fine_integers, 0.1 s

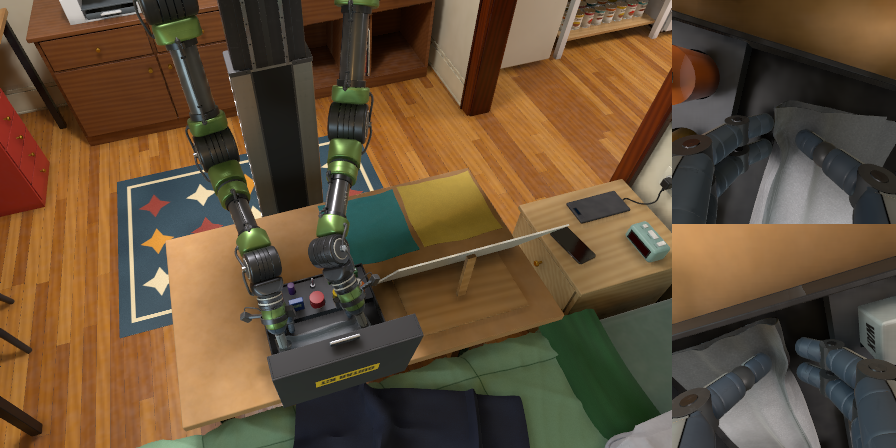R 632 -150 31, 3 13 -99, -98 20 0, 19, tips 0 -19 146, 12 18 146, -12 17 147. L 634 34 32, -2 14 -99, 98 19 1, 18, tips 0 18 145, 12 -17 146, -12 -16 146. Base. Camera 1245 -159 1198, -61 15 -77, 29 96 -4
63168,-14961,3101,-19241,23441,1280,1918,0,-1874,14589,1152,1760,14647,-1152,1747,14665,63403,3412,3213,-19340,-23399,-1425,1754,0,1794,14527,1151,-1691,14633,-1152,-1649,14634,0,0,0

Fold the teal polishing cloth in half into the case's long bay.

63192,-15011,3386,-19239,23436,1274,2076,0,-1997,14603,1151,1900,14682,-1151,1856,14696,63484,3434,3522,-19335,-23406,-1428,2047,0,1918,14529,1152,-1847,14653,-1151,-1821,14647,-10,-15,1
